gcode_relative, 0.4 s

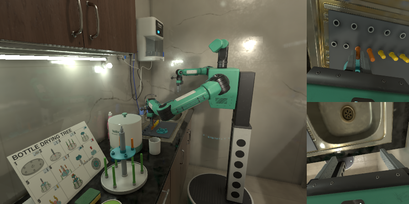R 476 -451 288, 0 1 -100, -1 -100 -1, 110. L 609 121 63, 0 0 -100, 0 -100 0, 11. Base. Camera 120 1424 609, 33 -91 -23, -94 -34 -2

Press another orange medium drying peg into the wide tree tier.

T2 G91 G1 X-0.4 Y1.5 Z29.4 A0.1 B0.0 C0.5 S0.0
